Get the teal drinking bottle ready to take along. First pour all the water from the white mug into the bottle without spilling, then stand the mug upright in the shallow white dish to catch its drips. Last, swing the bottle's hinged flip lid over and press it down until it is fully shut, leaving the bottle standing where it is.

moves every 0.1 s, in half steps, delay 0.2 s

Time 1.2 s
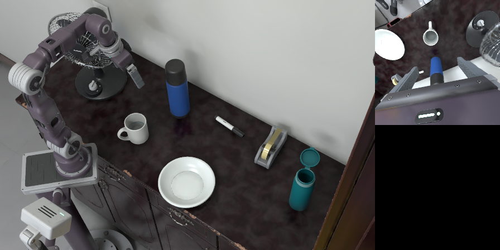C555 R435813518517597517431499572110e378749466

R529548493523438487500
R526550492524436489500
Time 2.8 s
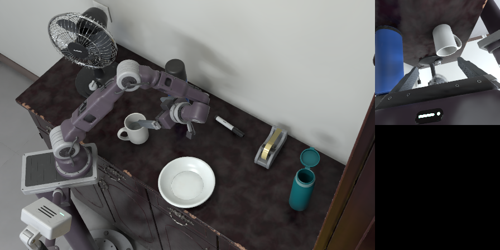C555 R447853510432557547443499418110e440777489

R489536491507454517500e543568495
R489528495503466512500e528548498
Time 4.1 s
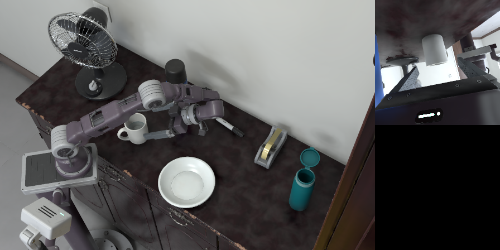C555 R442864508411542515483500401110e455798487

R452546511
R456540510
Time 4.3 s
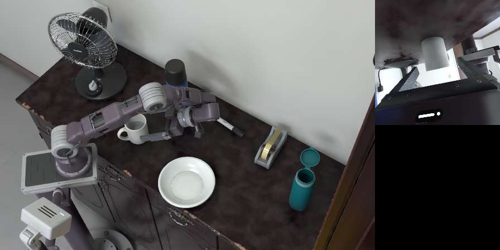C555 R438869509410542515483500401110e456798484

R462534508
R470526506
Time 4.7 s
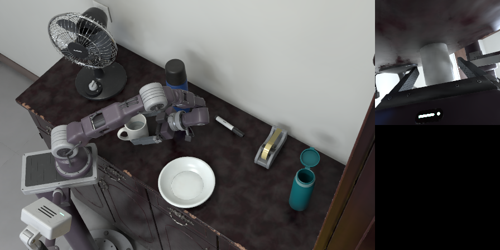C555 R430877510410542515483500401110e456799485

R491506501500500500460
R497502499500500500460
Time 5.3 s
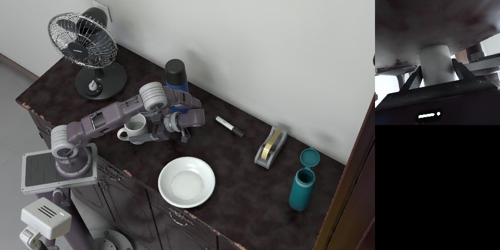C555 R427879511411542515483500401078e456799486

hold
hold
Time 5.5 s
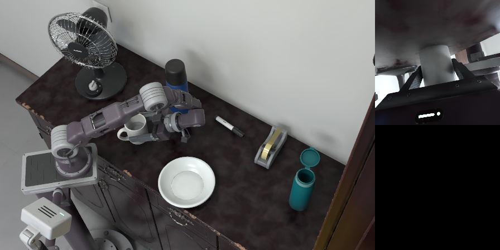C555 R427879511410542515483500401078e456799486

hold
hold
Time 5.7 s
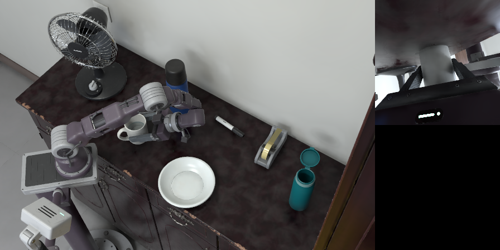C555 R427879511410542515483500401078e456799486

hold
R500494500
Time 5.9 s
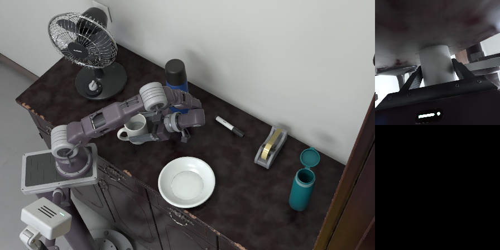C555 R427879511410542515483500401078e456799486

R502484499
R503464498
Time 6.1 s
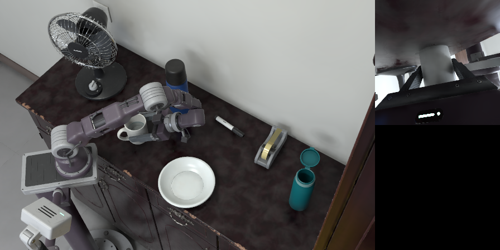C555 R427879511410542515483500401078e456799486

R505446497500502500500
R512424492500510500500
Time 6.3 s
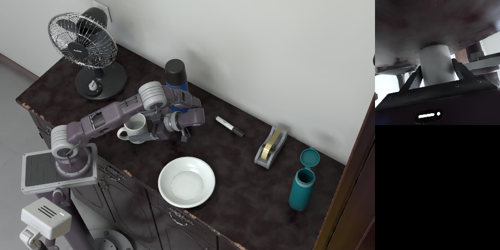C555 R427877511411542515483500401078e455798485

R520410487501522502500
R533404478501534502500e467440447
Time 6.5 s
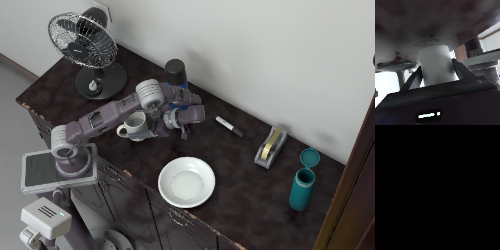C555 R428871510411543516482500402078e454794484

R544402473501542502500
R558406464501548502500
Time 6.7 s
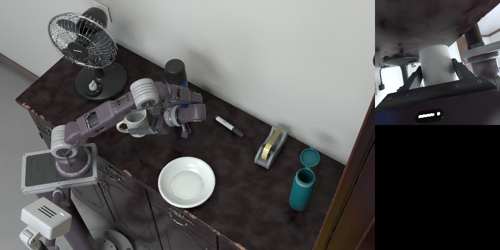C555 R430862509413543524473500404078e451788480

R565416456499550503500
R575424450499554503500
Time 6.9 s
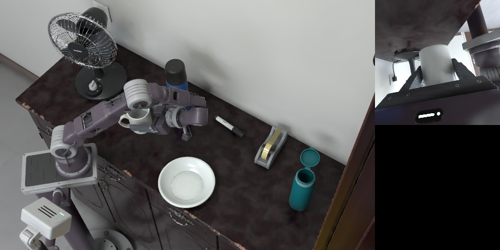C555 R435852506418543538458500409078e447782475

R580432446501554502500
R584440441501556502500
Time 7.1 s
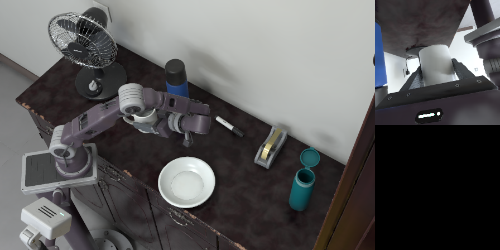C555 R442844501426543552443500418078e444778467

R587448439501556502500
R592454436500556500500
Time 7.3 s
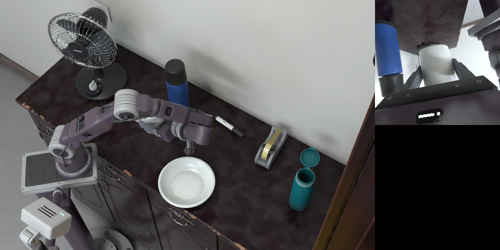C555 R450838496437543565428500430078e441776461

R595460434500556500500e485508435
R600466433502558499500
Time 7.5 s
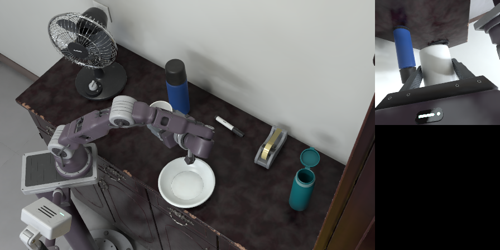C555 R456834491447543573419500442078e439775455

R601470432503560501500
R603474428500560500500
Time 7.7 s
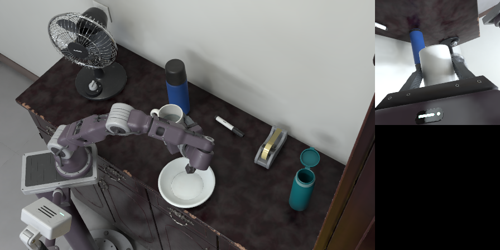C555 R468828483466543584407500463078e438776449

R601478427500558500500
R605482427502558499500
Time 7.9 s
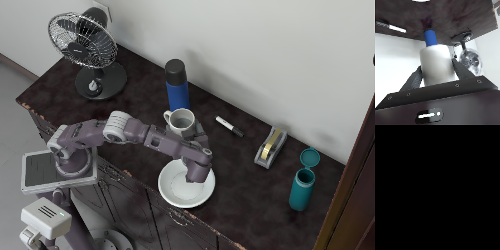C555 R478825476484542589402500482078e437777443

R606486424502560499500
R606490424500560500500
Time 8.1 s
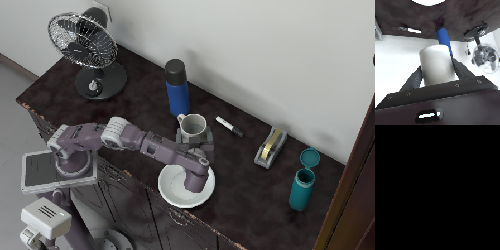C555 R488823469502543590400500502078e436778439

R607494423500560500500
R607498423500560500500
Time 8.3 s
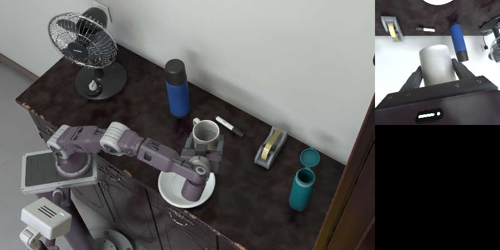C555 R498822461520542588402500522078e435780435

R605500422500560500500
R603502424499560498500
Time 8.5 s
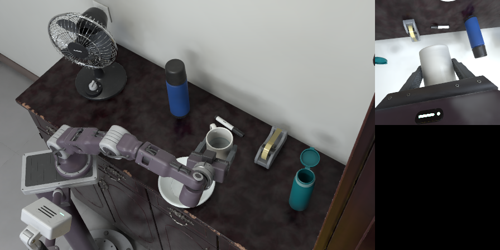C555 R508821453536543583409500541078e435781433

R603506424501560497500
R602512426499560498500
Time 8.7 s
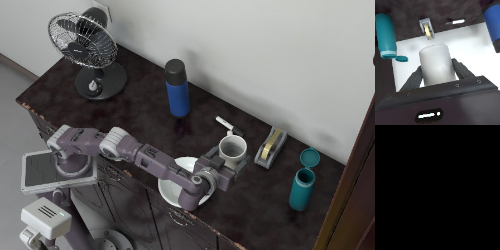C555 R518821446552543574419499558078e435781432

R601516427500560500500
R600520430500560500500
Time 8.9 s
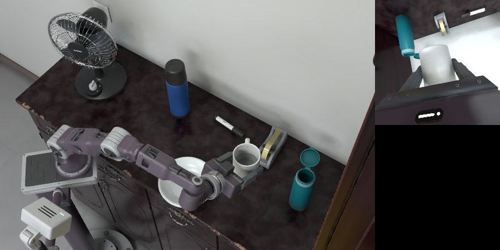C555 R526822440563542565428500570078e436782433

R596522431500560500500
R593528437499560498500
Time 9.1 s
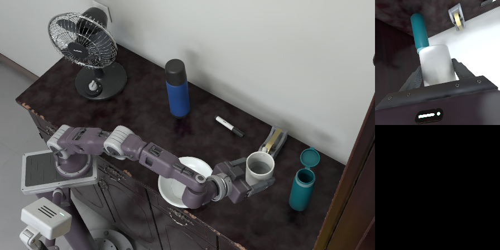C555 R538824431577543547448500585078e438783434

R590534444499560498500
R581540455499556498500
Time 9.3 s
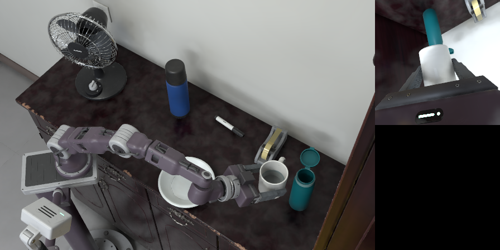C555 R548826424585543531466499594078e441784437

R570542465500550500500
R556540479500542500500
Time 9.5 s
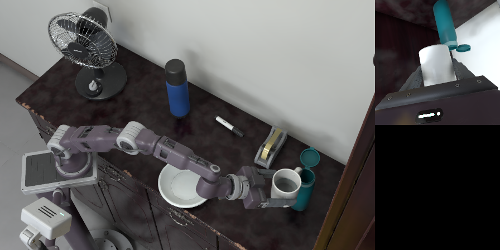C555 R556830419589543513486500599078e445787441

R545534491499532498500
R531524499498522497500
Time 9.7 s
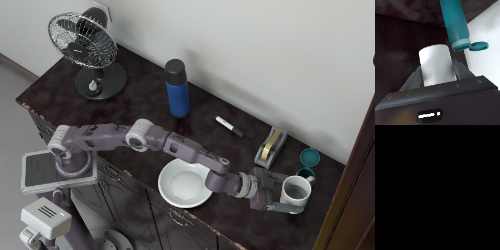C555 R563834415590543498502499600078e450792446

R519516504497514499500
R511506505
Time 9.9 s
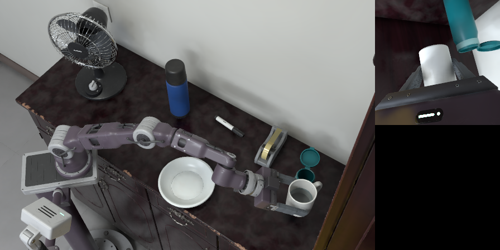C555 R566837414590543491511499599078e454797451

hold
R503498501499500498500
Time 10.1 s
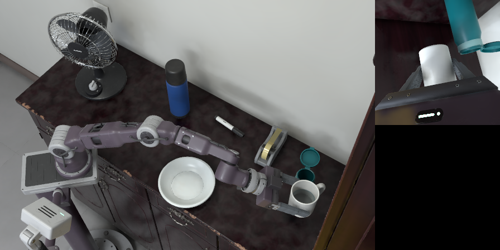C555 R568839415589543485517500599078e456799454

R500498500
hold
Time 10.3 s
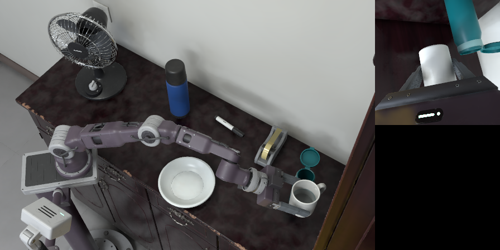C555 R568839415589543485517500599078e457800455

hold
R501498502497500499500
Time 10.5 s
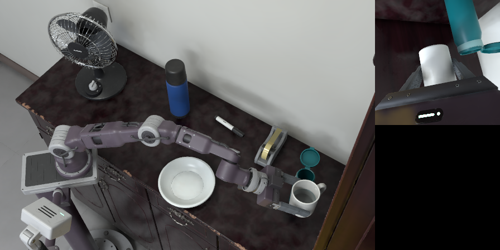C555 R568839415589543485517500599078e457800455

R499496503493500500500
R501492504483500504500
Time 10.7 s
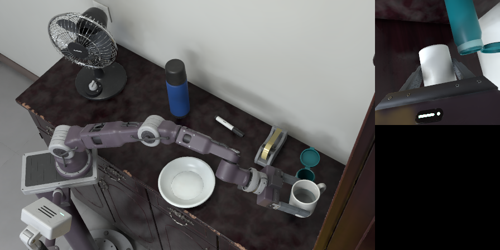C555 R568839415589543485517500599078e457800455

R500488507476500507500
R501488512470500508500
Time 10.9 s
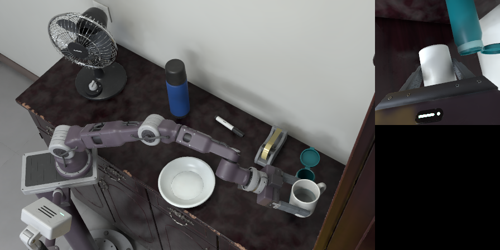C555 R568839415589542483517504598078e457800456

R501486512465500509500
R501486512462500508500
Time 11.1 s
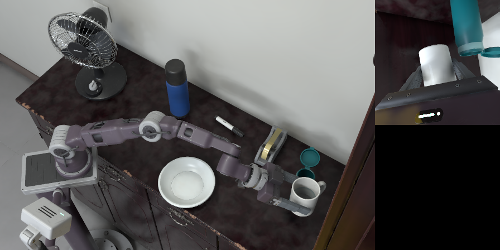C555 R568838416588543479517514598078e457800459

R501486512462500508500
R501488512462500508500
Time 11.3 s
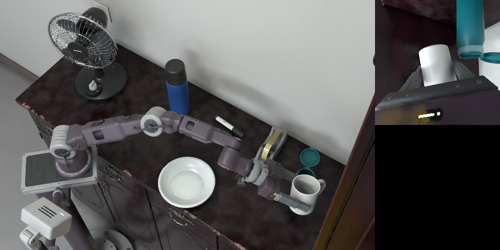C555 R568837417586544474516526595078e458801464

R501488509461500510500
R502490506461500510500
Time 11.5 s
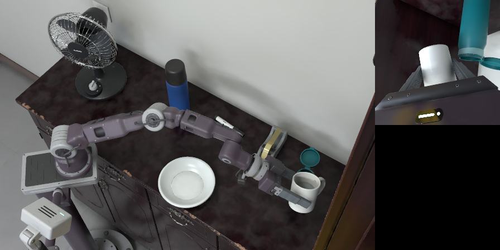C555 R568836418585543470515536592078e459802469

R502492506461500510500
R502492506462500508500
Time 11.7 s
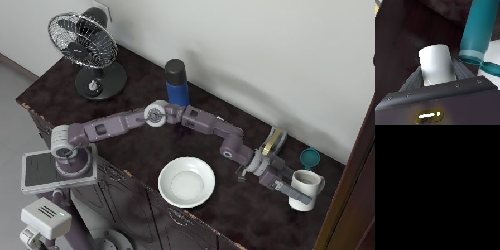C555 R568835419583541462513551585078e459804473

R501492504462500508500
R501494502462500508500
